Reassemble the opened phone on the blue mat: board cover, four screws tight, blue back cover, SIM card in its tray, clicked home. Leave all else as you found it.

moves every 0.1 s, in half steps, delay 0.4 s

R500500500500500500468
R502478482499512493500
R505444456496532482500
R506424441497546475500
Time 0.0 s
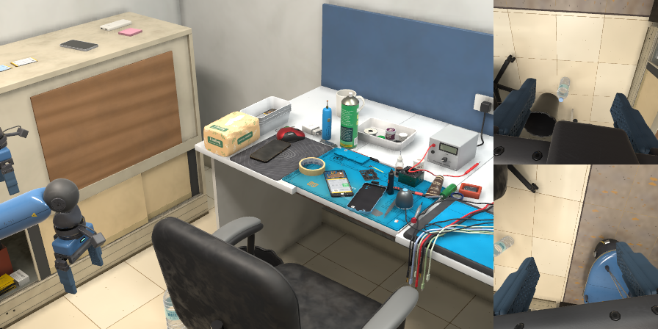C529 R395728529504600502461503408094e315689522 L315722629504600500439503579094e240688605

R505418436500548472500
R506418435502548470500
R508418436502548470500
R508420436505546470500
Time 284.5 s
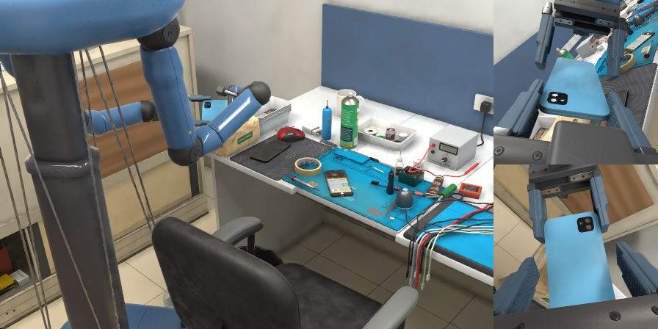C529 R469708723443550566506423564094e448695628 L460709726599499488494577436076e357687670

hold
hold
hold
hold
hold
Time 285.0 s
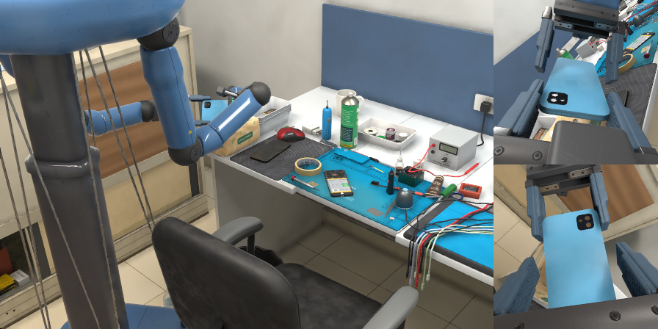C529 R469708723444550566507423564094e448695628 L460709726599499488494577436076e357687670

hold
R500498500500498500497
hold
R500500500500500500497
hold
R499500499500500500497
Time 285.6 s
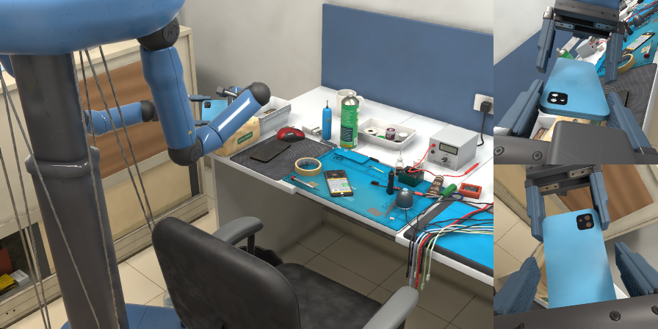C529 R469708723444550566507423564088e448695628 L460709726599499488494577436076e357687670

hold
R500498500500500500497
hold
R500498500500500500497
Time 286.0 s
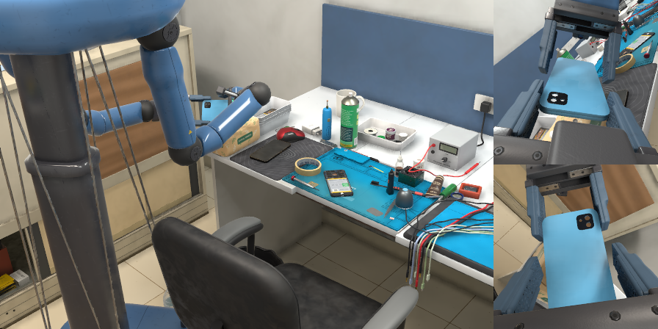C529 R469708723443550566507423564082e448695628 L460709726599499488494577436076e357687670

hold
R500498500500500500497
hold
hold
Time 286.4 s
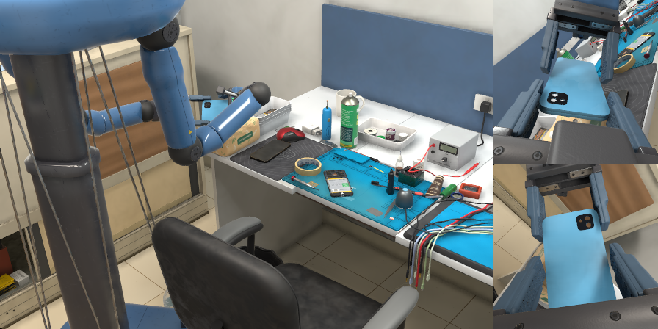C529 R469708723443550566507423564077e448695628 L460709726599498488494577436076e357687670

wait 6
L499500499500500500517
hold
hold
hold
R500498500 L500500500
hold
L487498501
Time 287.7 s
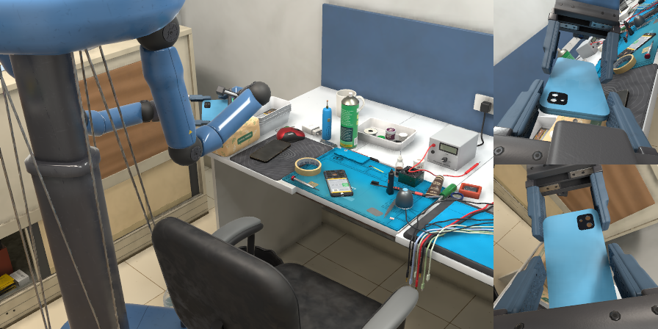C529 R469708723443550565506424564077e449695628 L460709726599498489494577436076e357688670

L463500505
L446500505
L442500501
L442500481
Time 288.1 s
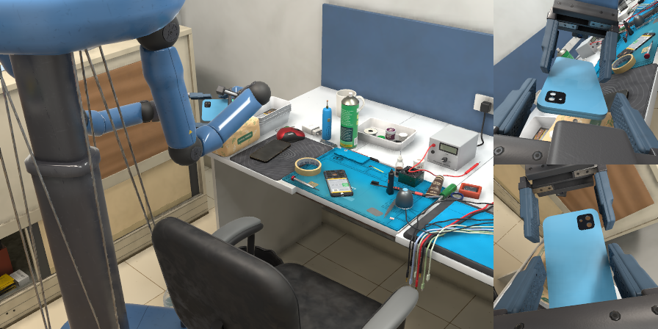C529 R469708723443550566506423564077e449695628 L460709726599498488494577436093e356688670

L442500450
L455500446
L479498470
hold
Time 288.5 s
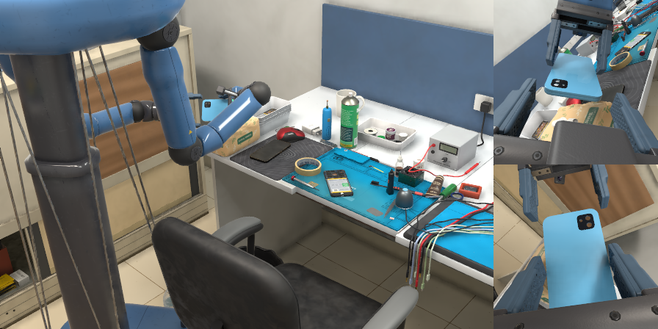C529 R469708723443550566507423564077e449695628 L448710726599498489494577436093e349691665

hold
hold
hold
R536514471487516507500
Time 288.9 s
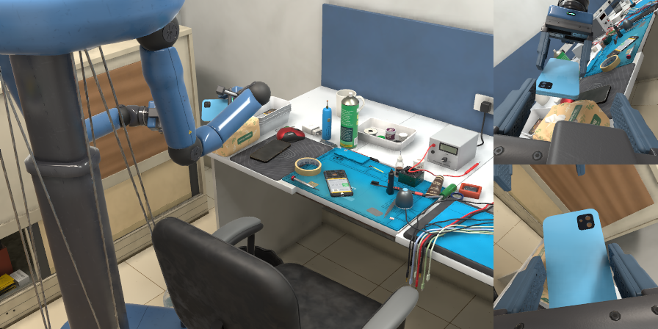C529 R469708723443550566506423564077e449695628 L441710717599498489494577436093e344694656

R573528446473532515500
R585534436469538520500
R587536437469540520500
R585536439472542520500
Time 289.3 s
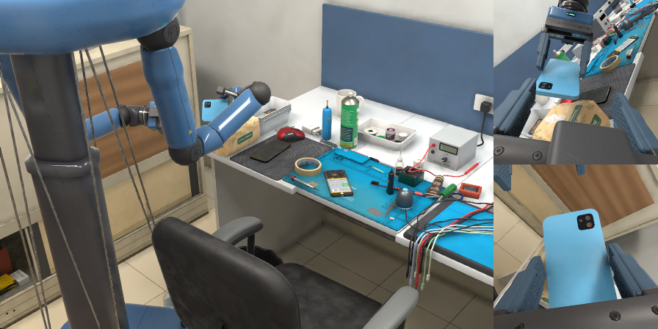C529 R470708723444550566508424565077e448695627 L441710718599498488494577436093e344694657

R585534439473542518500
R584534437473542518500
R585534436474544520500
R585536436477544520500
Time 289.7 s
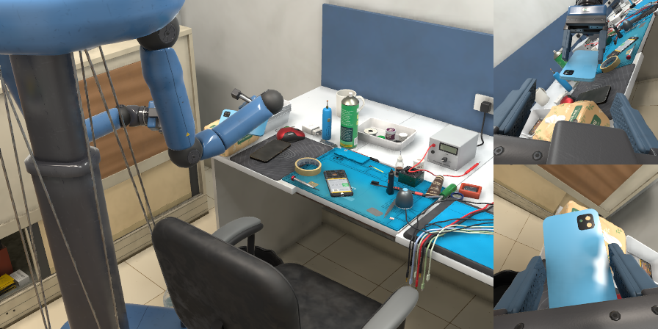C529 R489716709456558568538444573077e449695625 L441710718599498488494577436093e344694657

R587534437480546520500
R588534436480546520500
R587534434480546520500
R587534437483548520500
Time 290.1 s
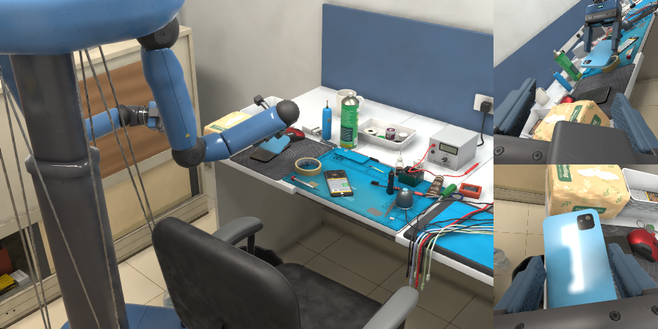C529 R507724695469566568568465565077e453695624 L441710718599498488494577436093e344694657

R587534437484550518500
R585534436486548517500
R581530440490546515500
R550518462494528508500
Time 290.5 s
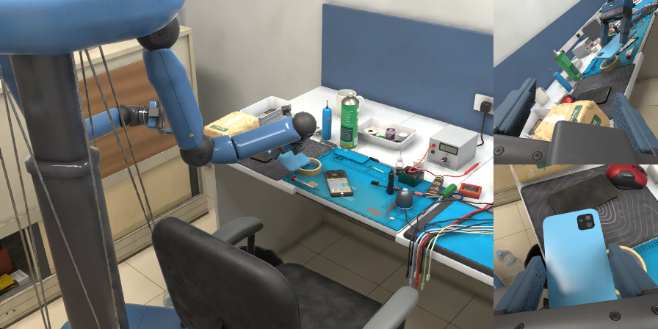C529 R526731681481572567590486540077e460694623 L441710718599498488494577436093e344694657

R516506487497510503500
hold
R499498501
hold
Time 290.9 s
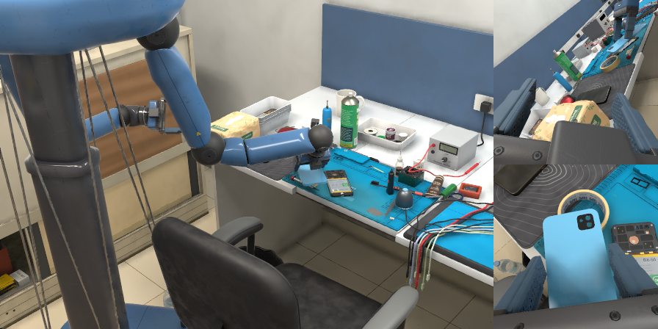C529 R544738668495576565600500508077e467692622 L441710718599498488494577436093e344694657

hold
R527506507
R554514517501502499500
R563516519
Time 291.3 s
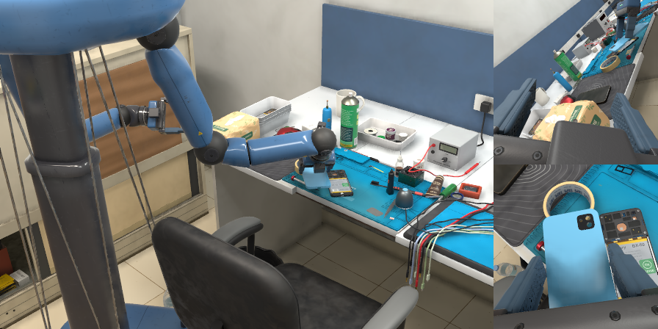C529 R544738668495576565600501506077e467692622 L441710718599498488494577436093e344694657

R562516518
R558516516501502499500
R548518515
R530522507
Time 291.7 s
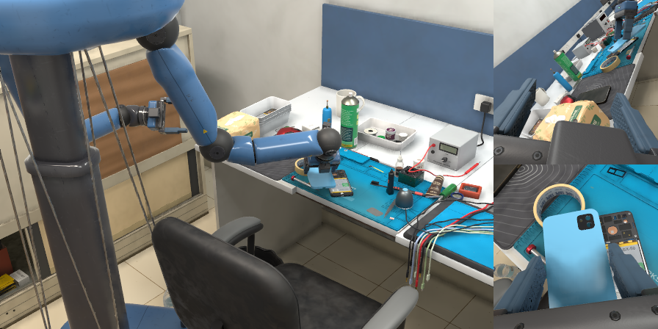C529 R552740670496576565600500506077e477688623 L441710718599498488494577436093e344694657

R511524503
R501518501
hold
hold
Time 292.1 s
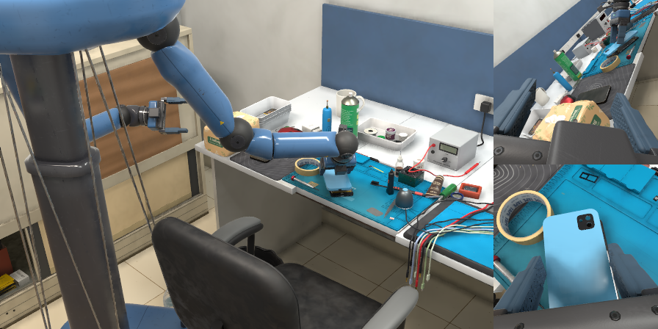C529 R563745673497575566600500505077e489682625 L441710718599498488494577436093e344694657

R499498499
hold
hold
hold
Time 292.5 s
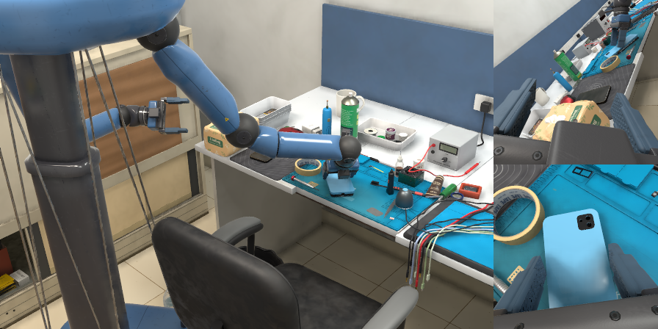C529 R564748674497575566600500505077e490681625 L441710718599498488494577436093e344694657

hold
R500502500
R500506500
R500508500
R501508499
R501508499
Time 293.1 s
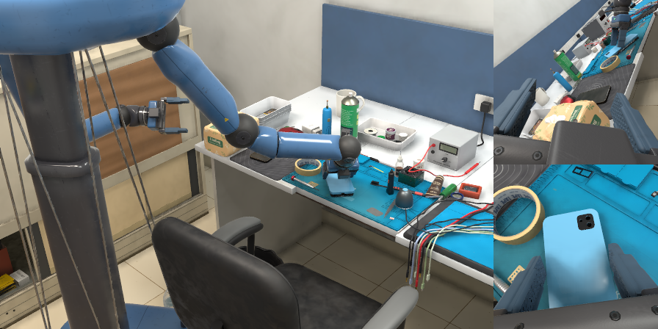C529 R564748673497575566600499505077e489681625 L441710718599498488494577436093e344694657

R500506500
R500504500
hold
hold
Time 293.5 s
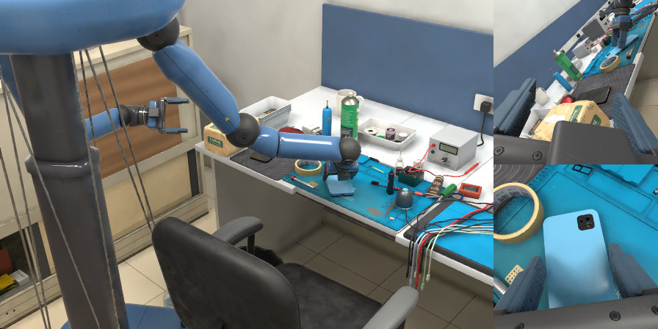C529 R564750673497575566600500505077e490681625 L441710718599498488494577436093e344694657

R500504500500500500515
hold
hold
hold
